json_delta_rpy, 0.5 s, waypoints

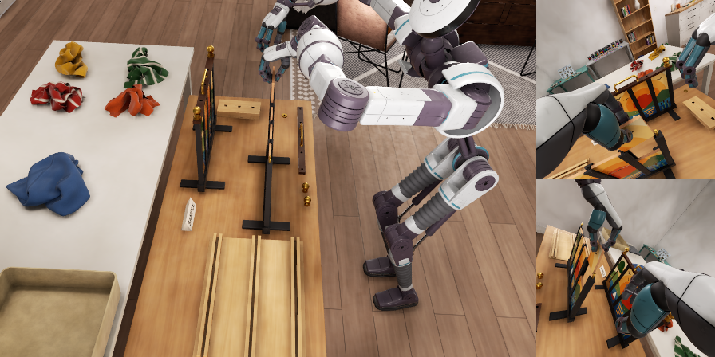R 619 -381 436, 12 12 -99, 73 67 17, 41, tips 21 27 153, 30 88 155, 6 88 154. L 635 -160 437, 4 -14 -99, -99 14 -6, 3, tips 21 -46 153, 29 -68 155, 6 -69 154. Base. Camera 884 1495 1453, -11 -73 -67, -99 11 4

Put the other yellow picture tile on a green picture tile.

{"right": {"position": {"x": -0.1, "y": 0.1, "z": 0.1}, "thumb": {"thumb_x": -0.1, "thumb_y": 0.2, "thumb_z": 0.0}, "index": {"index_x": 0.3, "index_y": -0.4, "index_z": 0.0}, "middle": {"middle_x": 0.0, "middle_y": 0.0, "middle_z": 0.7}}, "left": {"position": {"x": -0.2, "y": -1.8, "z": -10.6}, "rotation": {"roll": 3.9, "pitch": -0.6, "yaw": 0.0}, "grip": 0.00, "thumb": {"thumb_x": 2.0, "thumb_y": -18.0, "thumb_z": -6.2}, "index": {"index_x": -0.4, "index_y": 13.1, "index_z": -5.0}, "middle": {"middle_x": 0.4, "middle_y": 5.9, "middle_z": -2.7}}, "base": {"forward": 0.0, "left": -0.1, "turn_left": 0.0}}
